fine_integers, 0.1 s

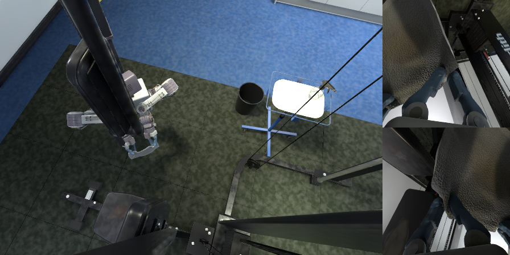R 381 -76 188, 71 7 -70, -53 71 -47, 4. L 381 62 188, 71 -6 -70, 52 71 47, 4. Base. Camera 891 57 1526, -36 19 -92, 40 91 3
38104,-7600,18764,-9309,21752,-3048,421,38081,6220,18773,9306,21792,3156,366,0,0,0

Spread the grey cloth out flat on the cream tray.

38169,-7829,18794,-9318,21751,-3054,562,38148,5995,18784,9297,21791,3145,628,-1768,3793,82
